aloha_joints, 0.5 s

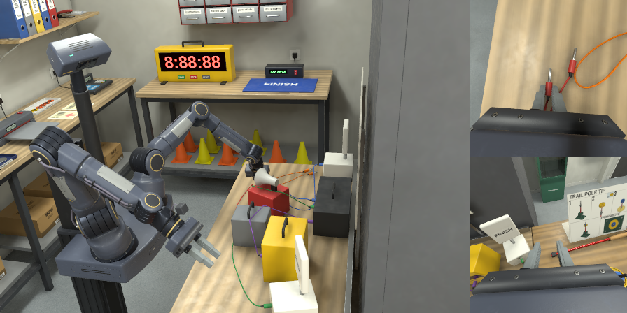R joints 53 1 38 120 78 -7 83, 505 -359 1151, 81 -14 -57, -17 -98 0, 32. L joints 65 57 35 79 88 -52 104, 420 623 817, -1 41 -91, 100 1 0, 13. Torso joints 585. Base. Camera 873 -1304 1957, -25 86 -45, 97 24 -8
[1.126, 0.994, 0.607, 1.381, 1.542, -0.910, 1.819, 0.12, 0.924, 0.017, 0.670, 2.096, 1.356, -0.122, 1.448, 0.29, 0.585, 0.000, 0.000, 0.000]

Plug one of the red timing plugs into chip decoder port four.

[1.146, 0.902, 0.665, 1.437, 1.597, -0.963, 1.783, 0.00, 0.924, 0.018, 0.670, 2.097, 1.345, -0.122, 1.459, 0.29, 0.586, 0.000, 0.000, 0.000]
